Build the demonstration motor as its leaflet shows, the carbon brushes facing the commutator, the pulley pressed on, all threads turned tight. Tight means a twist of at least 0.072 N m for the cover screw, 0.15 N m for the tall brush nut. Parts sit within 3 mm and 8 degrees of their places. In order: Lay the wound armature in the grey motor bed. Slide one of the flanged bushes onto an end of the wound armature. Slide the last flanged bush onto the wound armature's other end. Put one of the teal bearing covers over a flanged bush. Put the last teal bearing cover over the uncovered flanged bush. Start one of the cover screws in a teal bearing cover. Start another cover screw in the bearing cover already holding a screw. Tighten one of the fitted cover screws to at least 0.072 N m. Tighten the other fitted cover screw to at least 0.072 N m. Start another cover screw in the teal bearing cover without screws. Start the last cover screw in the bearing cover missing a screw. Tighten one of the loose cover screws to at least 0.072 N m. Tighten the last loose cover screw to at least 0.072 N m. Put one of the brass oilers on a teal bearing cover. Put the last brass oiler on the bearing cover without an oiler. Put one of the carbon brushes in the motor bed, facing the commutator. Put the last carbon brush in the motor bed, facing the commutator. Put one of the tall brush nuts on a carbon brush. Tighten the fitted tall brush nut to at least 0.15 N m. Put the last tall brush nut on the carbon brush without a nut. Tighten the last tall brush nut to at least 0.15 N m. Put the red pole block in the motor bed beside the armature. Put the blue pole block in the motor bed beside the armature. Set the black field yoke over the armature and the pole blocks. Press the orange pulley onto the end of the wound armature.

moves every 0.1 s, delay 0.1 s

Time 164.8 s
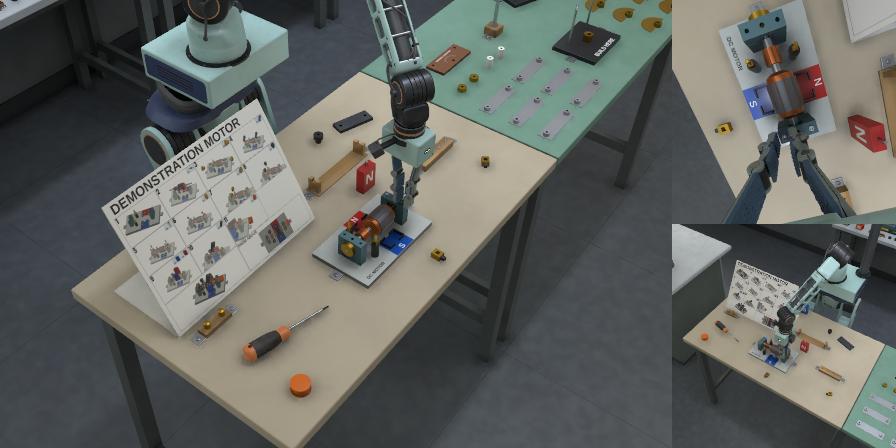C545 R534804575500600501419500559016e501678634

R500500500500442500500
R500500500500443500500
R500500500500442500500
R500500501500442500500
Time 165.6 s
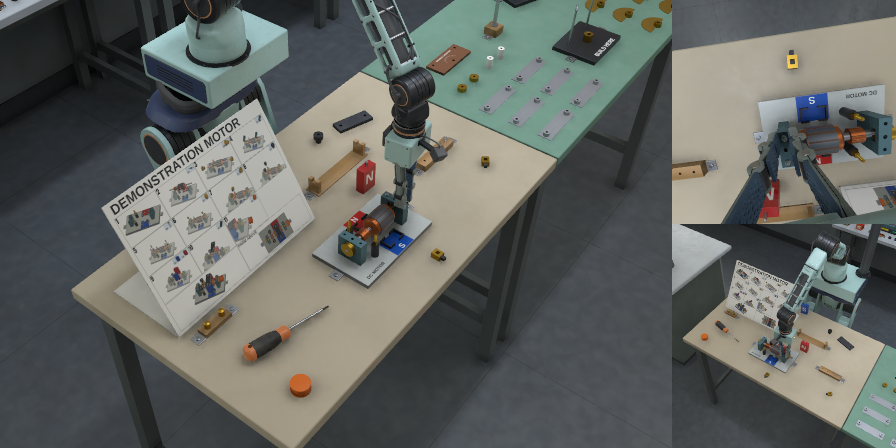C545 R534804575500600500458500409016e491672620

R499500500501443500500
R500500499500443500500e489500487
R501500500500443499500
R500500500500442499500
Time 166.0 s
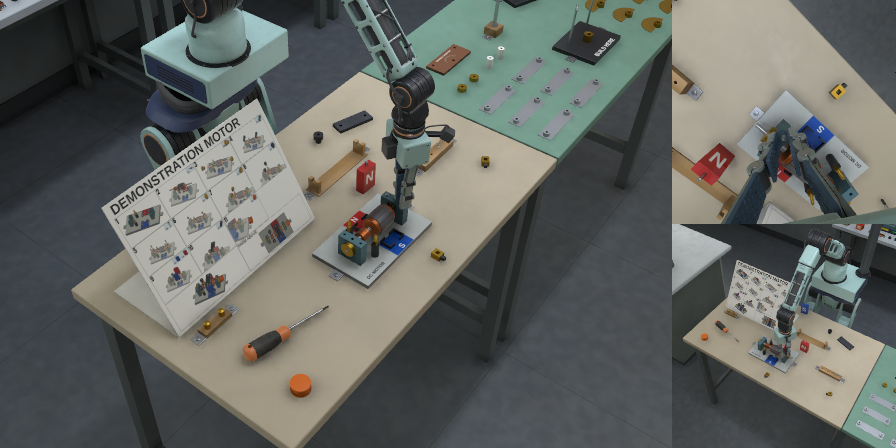C545 R534804575499600501543501410016e485672613

R499500499500443500500
R500500500500443500500
R500500501500442500500
R499501501500442500500
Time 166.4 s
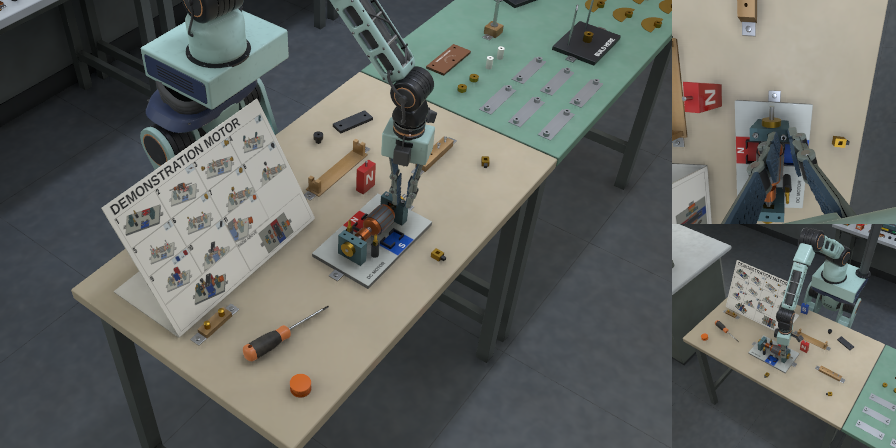C545 R534804575500600500597500476016e479673606

R500501500500443500500
R500501500501446500500e490505486
R500500500501468500500
R500500500500489499500
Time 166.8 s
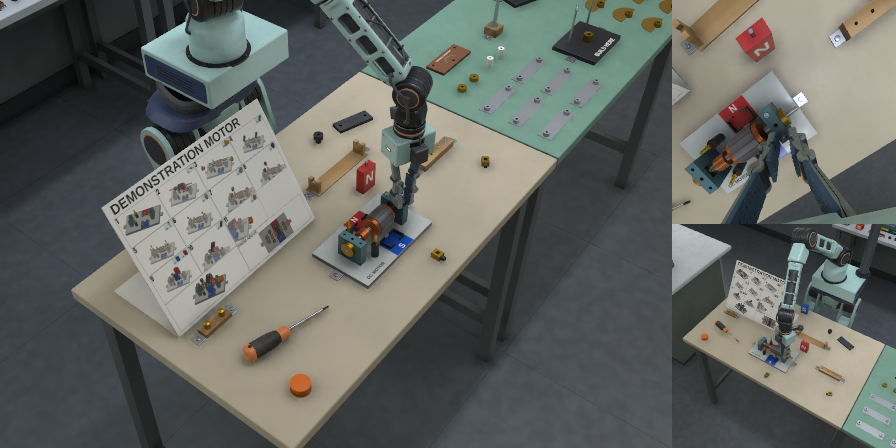C545 R534804575499600501581500558016e474675599

hold
R500500500
R500500500500502500484
R500500500500512501500
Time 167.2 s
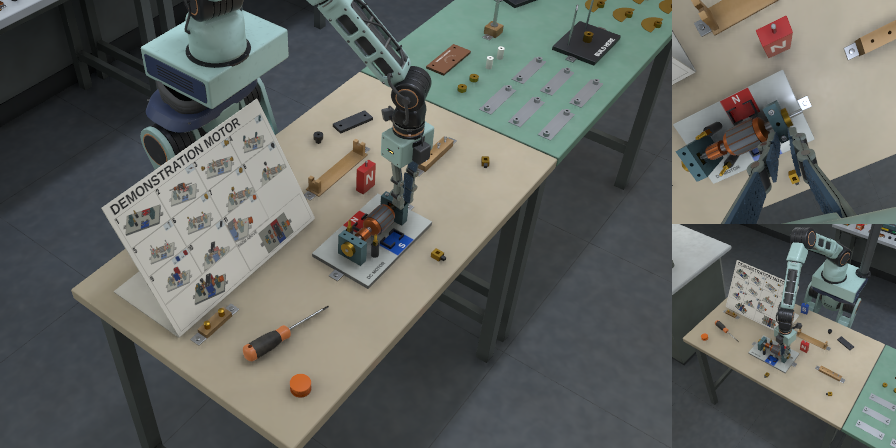C545 R534804575500600500575500566016e474675599

R500500500500525501500
R500500500500539500500
R500500500500552500500
R500500500500556500500
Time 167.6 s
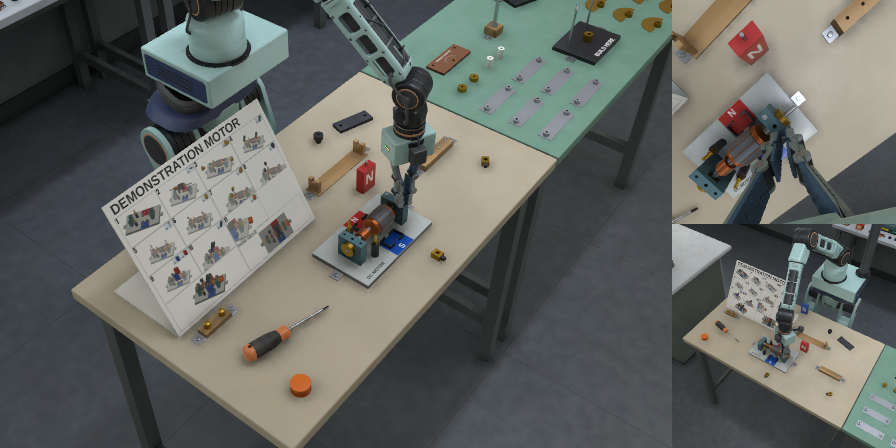C545 R534804575500600501594500535008e476674601

R500500500500557501500
R500500500500558501500
R500500500499558501500
R501500500499557501500
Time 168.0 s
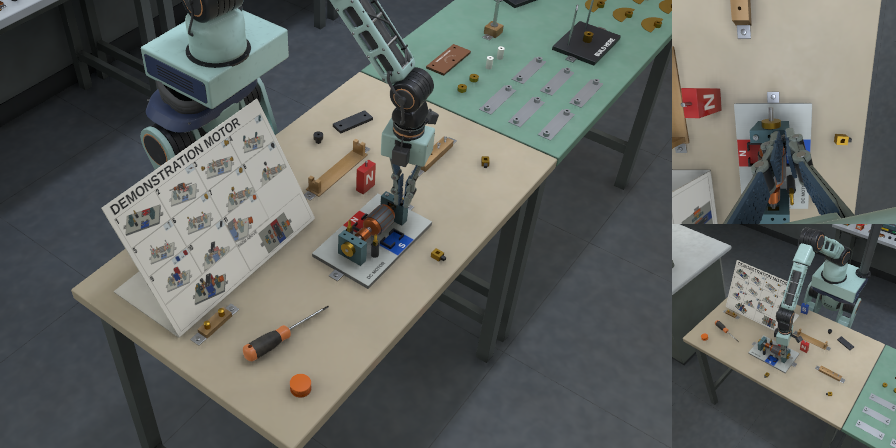C545 R534804575500600501587501450008e481672608

R501500500500558501500
R501500500500557500500e515501519
R501500500499558500500
R501500500499558501500
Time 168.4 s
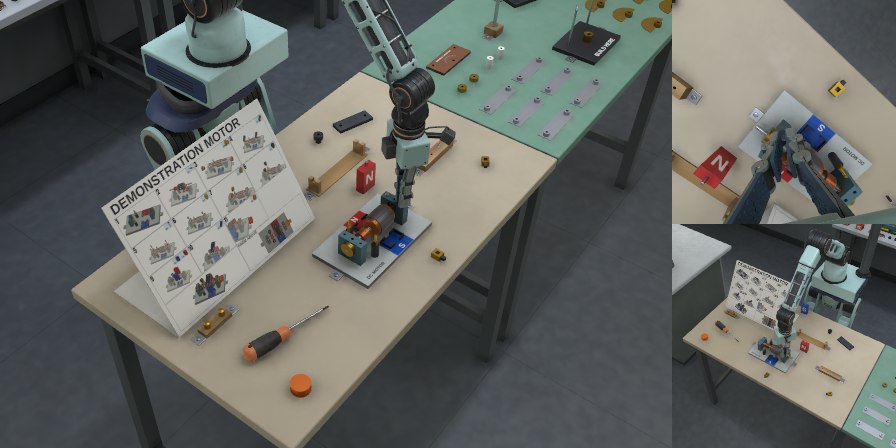C545 R534804575500600501518501402008e487672615

R501500500500558500500
R501500500500558500500
R501500500500558500500
R501500500499557501500
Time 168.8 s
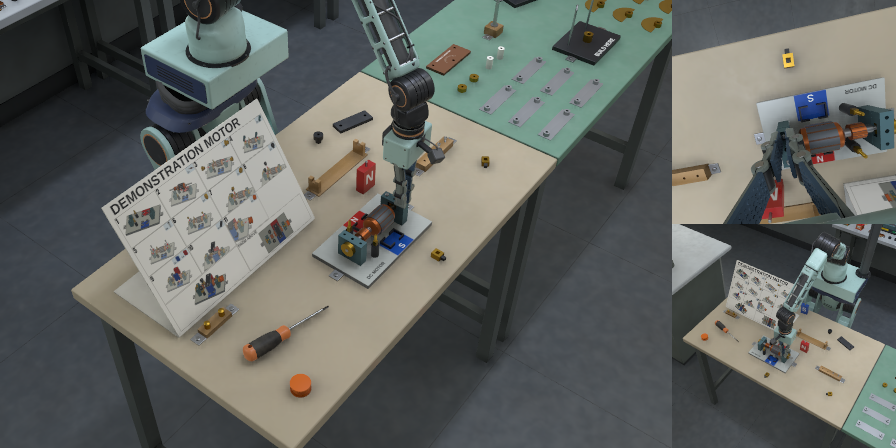C545 R534804575500600501434501425008e493673622

R501500500499557501500
R501500500500558500500
R501500499500558500500
R501500500500558500500
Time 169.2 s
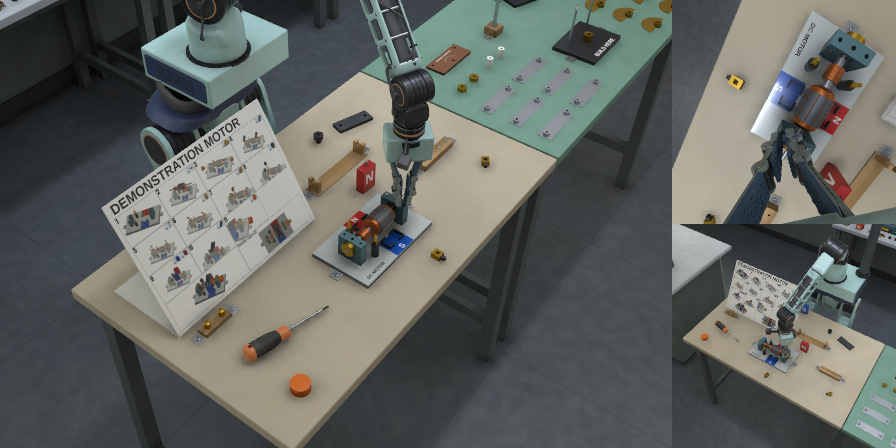C545 R534804575500600501401500514008e499677631

R501500500499557500500e514510519
R501500500499557501500
R501500500500557501500
R501500499500558500500
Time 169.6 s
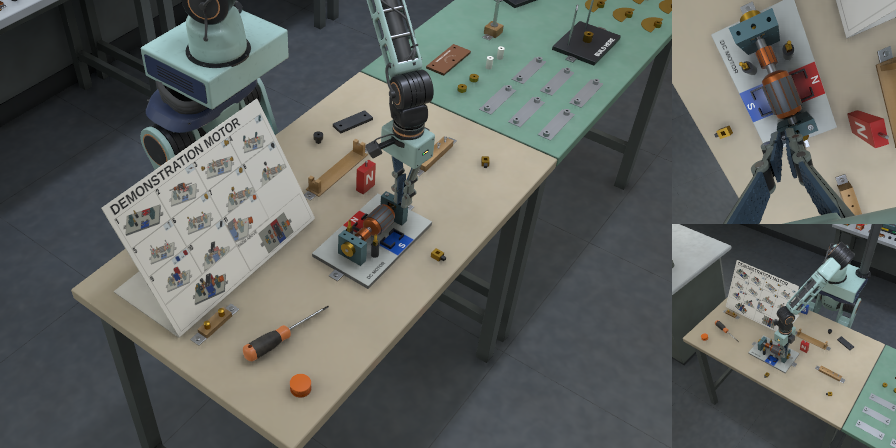C545 R534804575500600501438499579008e504680636

R501500500499557500500
R501500500499557500500
R501500500500553500500
R501500500500533500500e507510509
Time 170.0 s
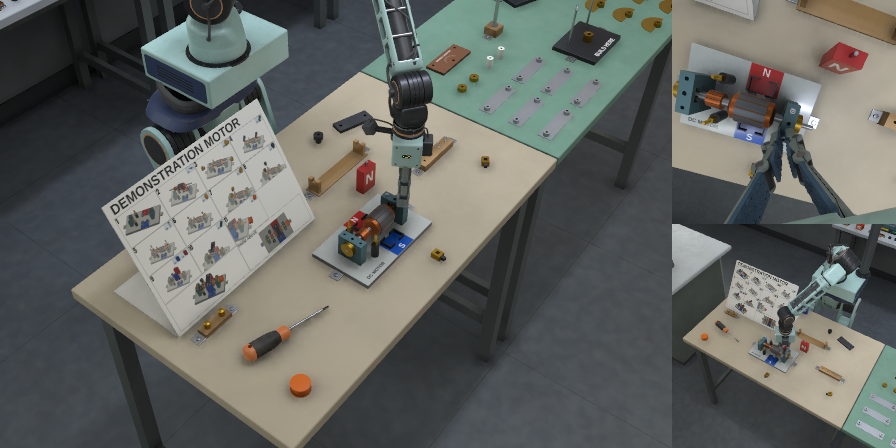C545 R534804575500600501522499598008e508685642

R501500500500512500500
hold
hold
R501499500500488500510
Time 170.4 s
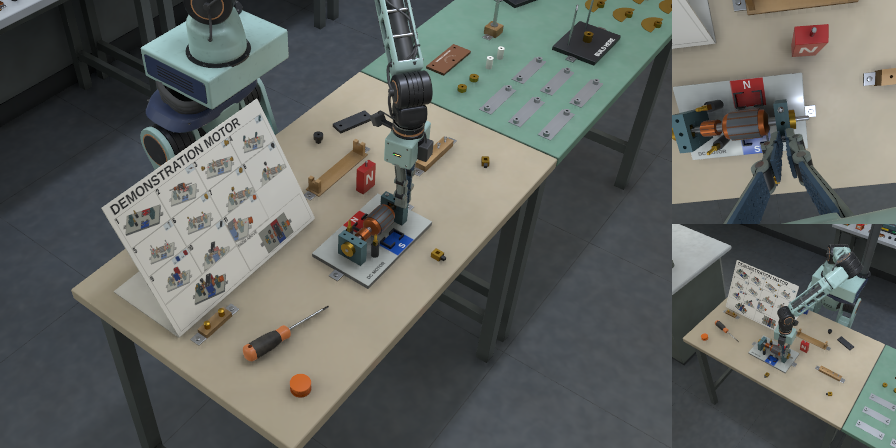C545 R534804575500600501550499587008e510687645

R501499500500474500508
R501499500500459500500
R498500500500448500500
R499500500500443500500
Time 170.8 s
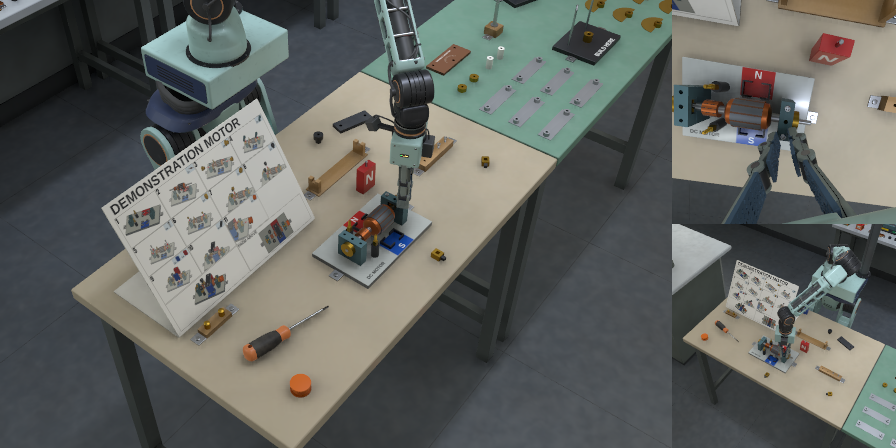C545 R534804575500600501516499599016e508685642

R499500500500442500500
R500500500500442500500e490490486
R499500500500443500500
R500500500500443500500
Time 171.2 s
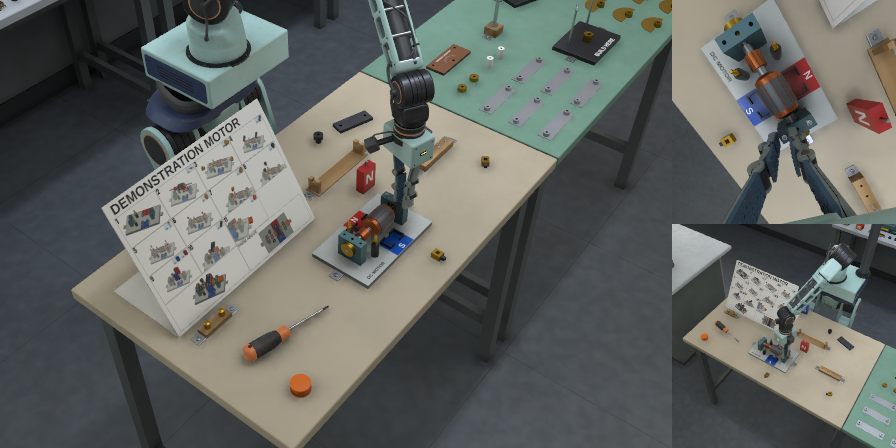C545 R534804575500600501434499575016e503679636

R500500500501443500500
R500500500501442500500
R500500500500442500500
R500500500500442500500
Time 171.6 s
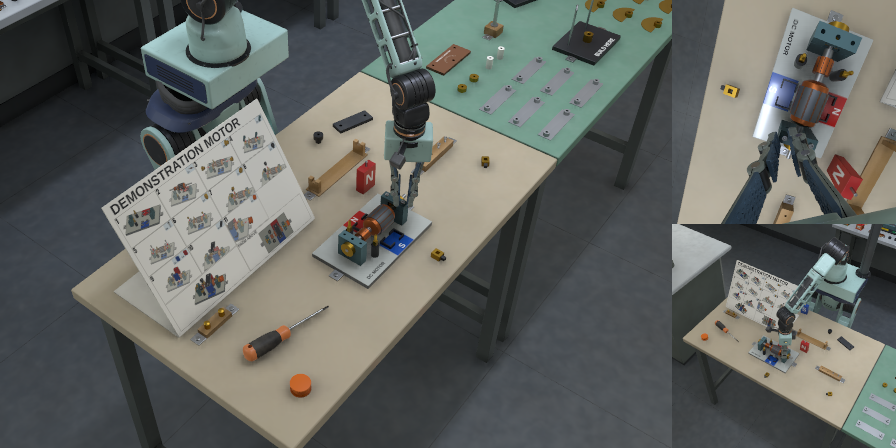C545 R534804575500600501400500497016e498676629

R500500500500442500500e489495486
R500500500500443499500
R499500500501443500500
R499500500501442500500
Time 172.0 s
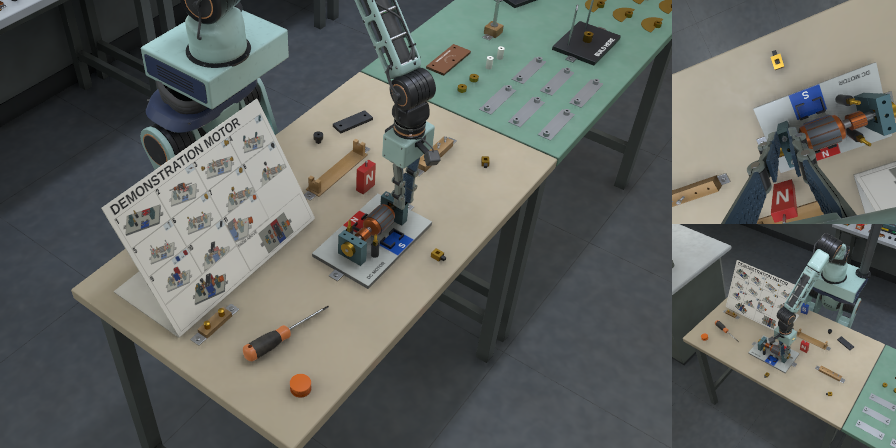C545 R534804575500600500439500421016e493673622

R500500500500442500500
R500500500500443500500
R500500500500443500500
R500500500500442500500e489500486
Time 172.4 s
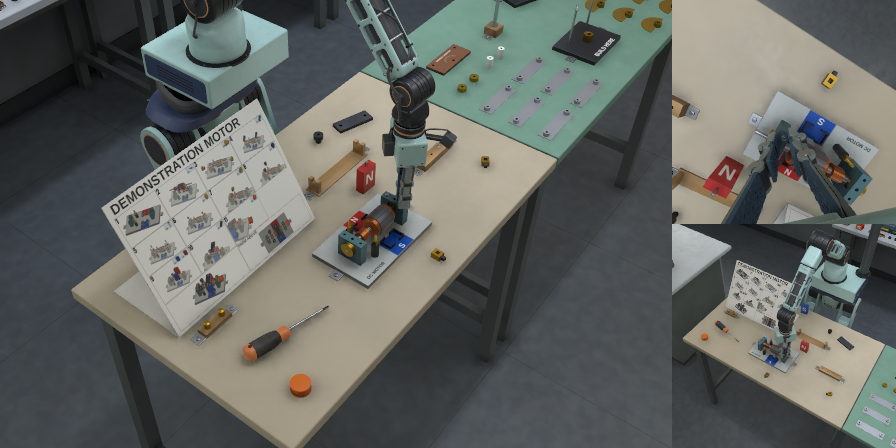C545 R534804575499600500522501402016e487672615

R500500500501443499500
R500500500501443500500
R499500499500443500500
R500500501500442499500
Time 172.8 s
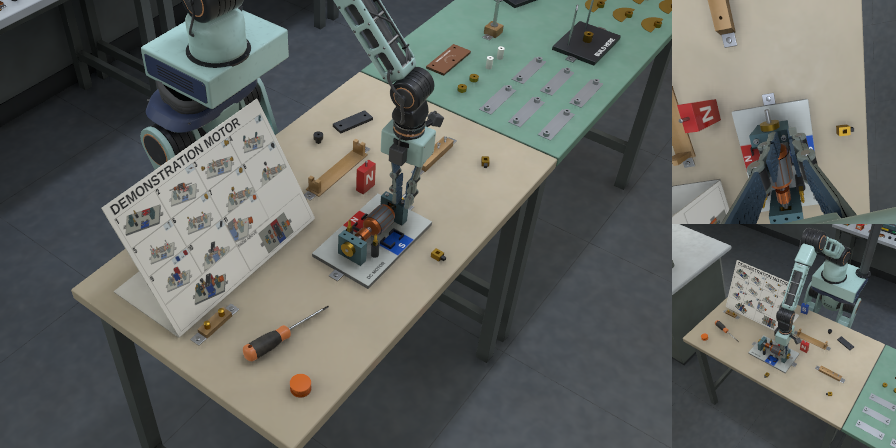C545 R534804575499600501589501455016e481673608

R500501501500444500500
R500501500500443500500e489505486
R500501500501447500500
R500500500501467500500
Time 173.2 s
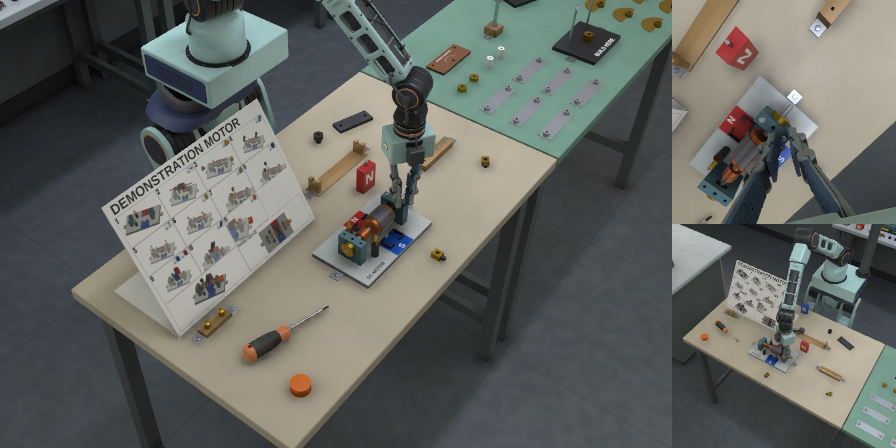C545 R534804575499600500591501541016e476674601

hold
R500500500500499500500
hold
R500500500500502500484
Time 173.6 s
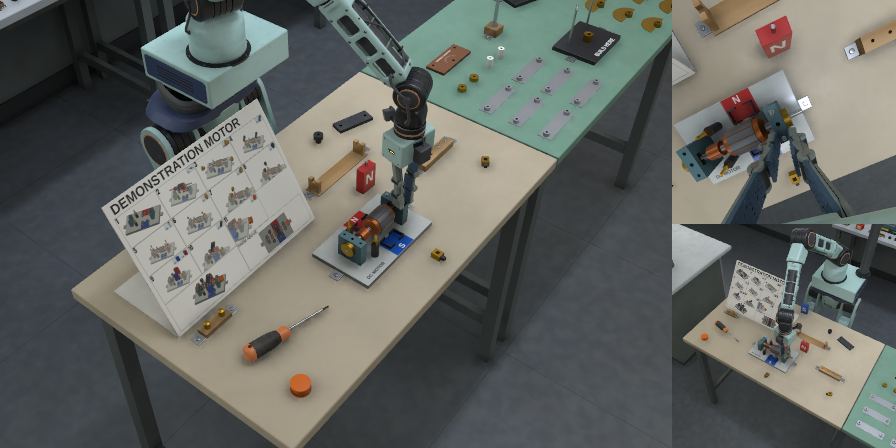C545 R534804575499600501575500566016e474675599

R500500500500512500500
R500501500500524500500
R500500500500539500500
R500500500500552500500
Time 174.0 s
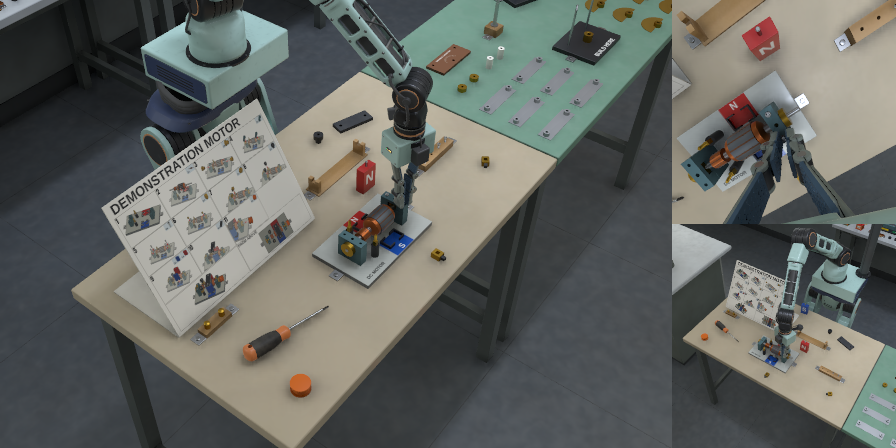C545 R534804575500600501590500544008e476674601

R500500500499557500500
R500500500499557500500
R500500500500558501500e516497519
R500500500500558501500
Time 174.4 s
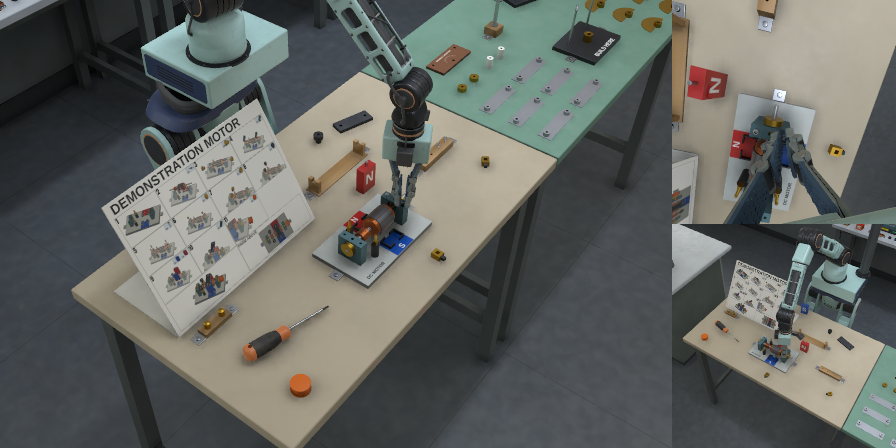C545 R534804575500600501596500471008e480673606

R500500500500557501500
R500500500500557500500
R501500500500558500500
R501500500500558501500
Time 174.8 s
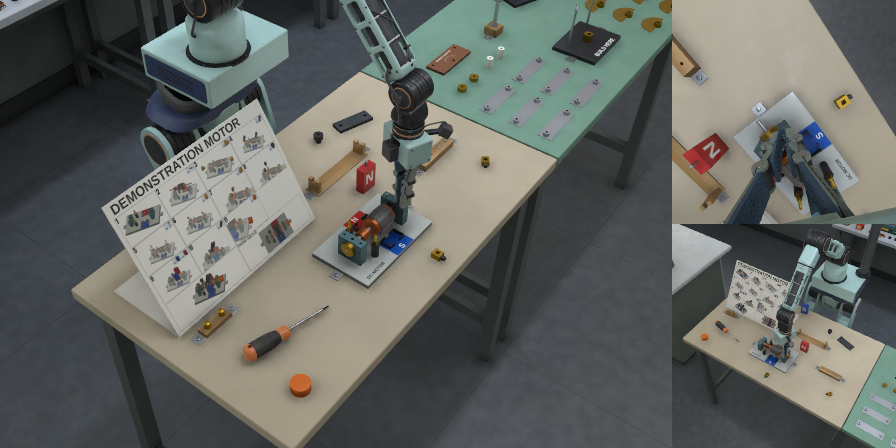C545 R534804575500600501527501404008e487672615

R501500500500557501500
R501500500500558501500
R501500500499557500500
R501500500499558500500e514504519
